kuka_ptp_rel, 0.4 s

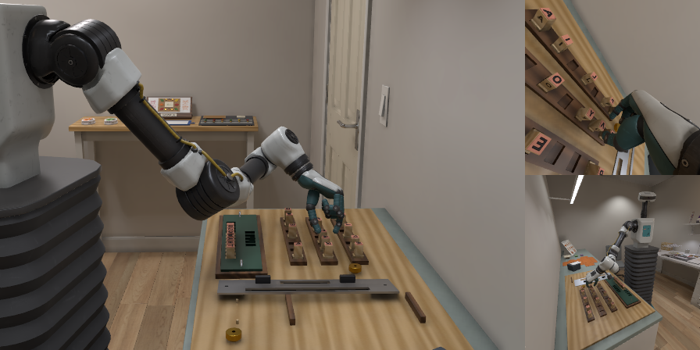R joints 13 35 78 -9 -97 58, 352 -590 77, -39 -9 -91, 23 -97 0, 15, tips 15 26 125, 15 68 126, 6 43 74, -10 40 66, -21 39 60. Torso joints 448. Base. Camera -928 -672 546, 95 18 -26, 18 -98 1

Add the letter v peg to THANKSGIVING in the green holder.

PTP_REL {A1 0.25, A2 -1.60, A3 -3.34, A4 -1.52, A5 3.04, A6 0.83}
GRIP(5.2)
SET_thumb({thumb_x 0.1, thumb_y 5.9, thumb_z 0.0})
SET_index({index_x 0.5, index_y -7.5, index_z 0.0})
